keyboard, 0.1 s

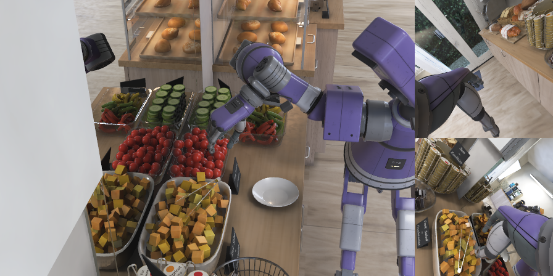R 10 782 1137, -25 96 12, -82 -14 -55, 25, tips 15 19 124, 15 73 125, 6 44 74, -10 40 66. L 459 777 855, 0 100 0, 18 0 98, 96, tips 15 12 123, 21 -106 124, 4 -106 125, -13 -107 122. Camera 1063, -2 55 83, 100 3 0

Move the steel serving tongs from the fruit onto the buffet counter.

R> a3 f4 s3 e4 j1 z3
